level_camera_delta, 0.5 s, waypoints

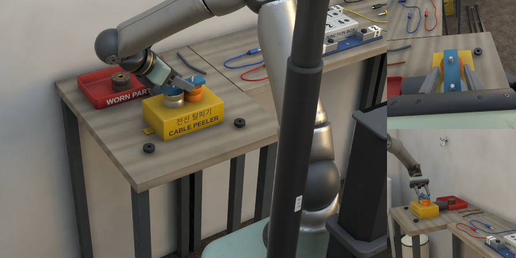R -19 798 1319, 67 63 40, 52 0 -86, 46. Camera 911, 1 58 82, 100 -1 0

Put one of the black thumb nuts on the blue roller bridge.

R482458469468478511497
